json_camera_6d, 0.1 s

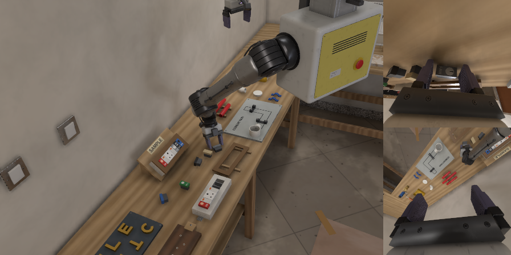R 199 -467 1536, 9 79 60, -86 36 -35, 94. L 123 87 1830, 22 94 26, 92 -29 25, 56. Base. Camera 1208, -9 -79 -60
{"right": {"position": [0.199, -0.467, 1.536], "rotation": [0.494, 0.491, -0.717, -0.864, 0.364, -0.347], "gripper": 0.094}, "left": {"position": [0.123, 0.087, 1.830], "rotation": [-0.308, -0.188, 0.933, 0.925, -0.289, 0.247], "gripper": 0.056}, "base": [0.000, 0.000, 0.000]}

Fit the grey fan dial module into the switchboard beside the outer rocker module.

{"right": {"position": [0.199, -0.467, 1.536], "rotation": [0.495, 0.491, -0.717, -0.864, 0.364, -0.347], "gripper": 0.094}, "left": {"position": [0.123, 0.087, 1.830], "rotation": [-0.308, -0.189, 0.932, 0.925, -0.288, 0.247], "gripper": 0.033}, "base": [0.000, 0.000, 0.000]}
